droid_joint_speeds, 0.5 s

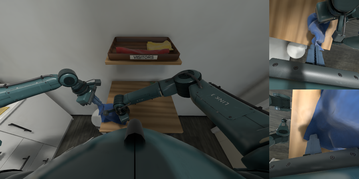R joints 76 -3 -116 84 -103 63 -24, 360 76 19, 2 2 -100, 89 45 2, 0. L joints 68 64 -81 117 86 -69 -39, 395 205 158, 3 -31 -95, -100 -1 -3, 2. Torso joints 429. Base. Head 0 48. Camera 108 0 595, 67 0 -74, 0 -100 0

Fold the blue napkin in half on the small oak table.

[0.02, 0.02, 0.00, 0.08, -0.02, 0.01, 0.06, 0.77, 0.00, 0.00, 0.00, 0.00, 0.00, 0.00, 0.00, 0.97, 0.000, 0.000, 0.000, 0.000, 0.00, 0.00]
